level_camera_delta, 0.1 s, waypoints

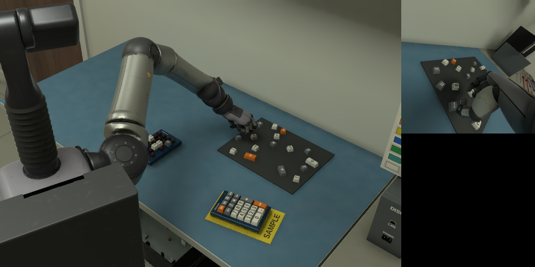R 139 941 1197, 12 97 21, 93 -4 -35, 9, tips 14 24 91, 14 55 92, 5 36 62, -8 34 55. Base. Camera 1787, 1 62 78, 100 -1 0

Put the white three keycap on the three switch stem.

R590510508511485500501t500499501i501499500m500500500r500500500 B500500500
